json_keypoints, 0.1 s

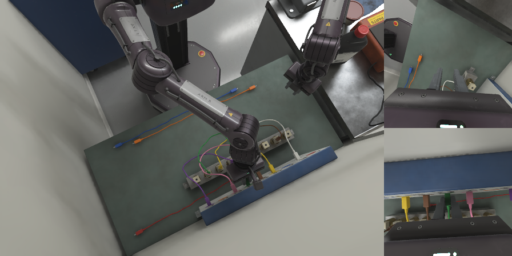R 739 -75 183, 42 0 -91, 1 -100 0, 12. L 522 238 179, 0 0 -100, 94 35 0, 26. Base. Camera 684 -252 1143, -19 9 -98, 44 90 0
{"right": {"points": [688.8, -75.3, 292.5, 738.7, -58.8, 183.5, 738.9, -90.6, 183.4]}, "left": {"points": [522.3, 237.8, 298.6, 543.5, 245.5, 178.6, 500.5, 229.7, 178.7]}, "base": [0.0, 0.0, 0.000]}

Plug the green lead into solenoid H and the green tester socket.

{"right": {"points": [689.5, -75.3, 291.4, 739.3, -52.0, 182.3, 739.6, -97.7, 182.3]}, "left": {"points": [522.5, 237.9, 298.5, 543.7, 245.6, 178.5, 500.7, 229.8, 178.6]}, "base": [-0.2, 0.0, 0.000]}
